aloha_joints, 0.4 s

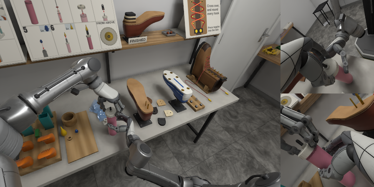R joints 14 6 -43 108 -50 -56 143, 628 2 109, 76 63 -14, 64 -77 -1, 40, tips 13 19 134, 25 74 135, 7 75 135, -11 76 131. L joints 89 37 -70 79 128 -80 -69, 628 8 180, 1 -1 -100, 61 79 0, 47, tips 13 -18 134, 26 -81 135, 7 -82 135, -11 -46 60. Torso joints 627. Base. Camera 176 118 713, 64 -37 -67, -44 -89 7
[1.558, 0.653, -1.214, 1.386, 2.242, -1.398, -1.211, 0.45, 0.013, -0.018, 0.134, 0.026, -0.081, 0.135, 0.007, -0.082, 0.135, -0.011, -0.046, 0.060, 0.246, 0.109, -0.750, 1.887, -0.867, -0.982, 2.491, 0.38, 0.013, 0.019, 0.134, 0.025, 0.074, 0.135, 0.007, 0.075, 0.135, -0.011, 0.076, 0.131, 0.627, 0.000, 0.000, 0.000]

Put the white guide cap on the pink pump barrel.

[1.560, 0.599, -1.195, 1.306, 2.247, -1.517, -1.333, 0.31, 0.013, -0.047, 0.127, 0.024, -0.066, 0.132, 0.006, -0.067, 0.132, -0.011, -0.045, 0.061, 0.243, 0.113, -0.751, 1.890, -0.868, -0.976, 2.493, 0.24, 0.015, 0.049, 0.126, 0.024, 0.057, 0.130, 0.006, 0.067, 0.133, -0.011, 0.070, 0.130, 0.627, 0.000, 0.000, 0.000]
